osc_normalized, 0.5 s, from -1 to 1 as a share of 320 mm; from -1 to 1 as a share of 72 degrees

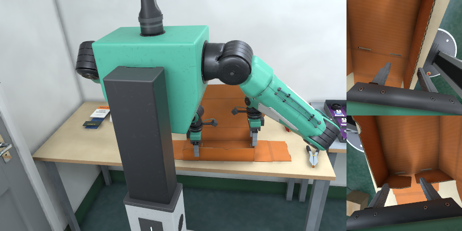R 411 -311 91, -7 -2 -100, 98 17 -7, 76. L 318 -50 62, 1 0 -100, -99 -17 -1, 66. Base. Camera -790 -344 925, 82 29 -50, 29 -95 -9

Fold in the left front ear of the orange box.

[0.000, 0.002, 0.000, 0.000, 0.000, 0.000, -0.38, 0.061, 0.159, 0.014, 0.002, 0.002, 0.000, -0.19, 0.000, 0.000, 0.000]
